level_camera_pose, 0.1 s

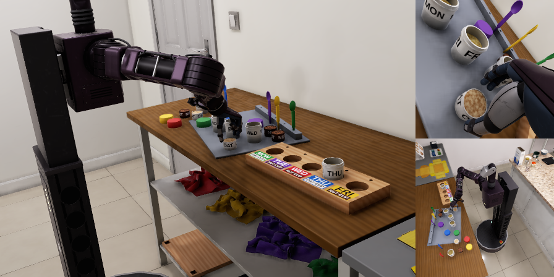R 24 495 1387, 0 100 0, 71 0 70, 57, tips 13 5 104, 20 74 105, 5 74 105, -9 34 55, -18 33 50. Base. Camera 549, -3 34 94, 100 9 0
R506624597500600500571500570057t500500500i500500500m500500500r500500500l500500500 B500500500

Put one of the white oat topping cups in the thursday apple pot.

R506626597500600500571500570048t499505500i500495500m500495500r500500499
